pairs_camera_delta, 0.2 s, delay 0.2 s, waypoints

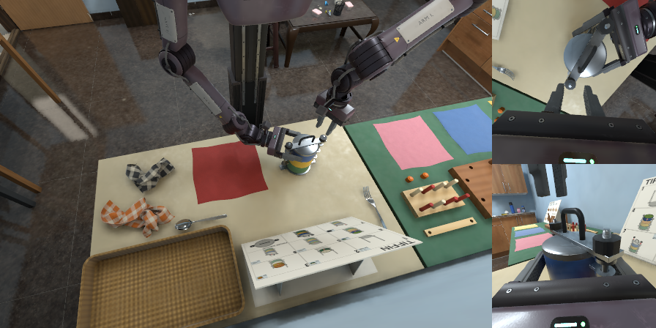R 210 -62 878, 95 26 -15, -30 82 -49, 95. L 267 -124 793, -1 51 86, -64 -67 39, 33. Base. Camera 844, 1 -51 -86

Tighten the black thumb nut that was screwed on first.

R: position x=+1 y=+0 z=+0 rotation rx=+0.0 ry=-0.1 rz=-0.5 grip=-5 | L: position x=+15 y=-2 z=+3 rotation rx=+0.3 ry=-18.8 rz=-31.7 | base forward=+0 left=+0 turn_left=+0.0
